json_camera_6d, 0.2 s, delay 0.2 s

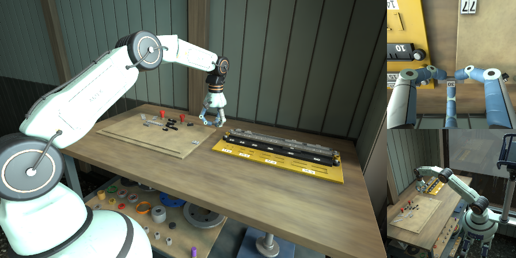R 89 -16 950, -1 92 40, -52 -34 78, 21, tips 0 -19 131, 15 7 132, -18 10 132. Base. Camera 414, 0 -92 -40
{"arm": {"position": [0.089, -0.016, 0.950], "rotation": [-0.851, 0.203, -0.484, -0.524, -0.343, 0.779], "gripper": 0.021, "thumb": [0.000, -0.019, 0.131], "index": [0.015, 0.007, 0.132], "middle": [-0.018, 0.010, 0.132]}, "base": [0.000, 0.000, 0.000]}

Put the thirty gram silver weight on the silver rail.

{"arm": {"position": [0.089, -0.016, 0.950], "rotation": [-0.852, 0.202, -0.484, -0.524, -0.344, 0.779], "gripper": 0.006, "thumb": [0.000, -0.017, 0.131], "index": [0.012, 0.007, 0.130], "middle": [-0.014, 0.008, 0.130]}, "base": [-0.115, 0.000, -0.001]}
